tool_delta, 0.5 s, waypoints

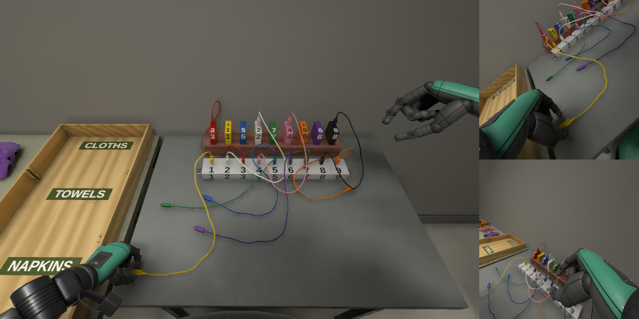R 301 290 337, -57 82 4, -33 -27 90, 13, tips 15 27 125, 15 67 126, 6 44 74, -10 40 66, -22 39 59. L -264 610 170, 9 100 1, -17 3 -98, 11, tips 15 -29 125, 15 -66 125, 6 -43 74, -10 -40 66, -22 -39 60. Base. Head 0 48. Camera 644, 0 75 66, 100 0 0

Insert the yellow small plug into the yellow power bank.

R500500500500500500499t500500500i500500500m500500500r500500499l500500499 L490500499498550491499t500500500i500500500m500500500r500500500l500500500 B500500500 E499499
